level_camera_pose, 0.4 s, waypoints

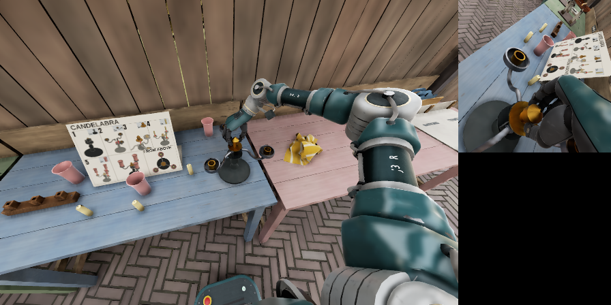R 27 449 479, 1 100 0, -96 1 -27, 24, tips 13 29 124, 22 69 126, 3 67 125, -13 62 122, -27 64 109. Base. Camera 660, 0 74 68, 100 0 0
R507612370501600500404501473024t500500500i500500500m500500500r500500500l500500500 B500500500

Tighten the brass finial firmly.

R507612370499600501402499519010t506515496i499487497m500497499l500501500
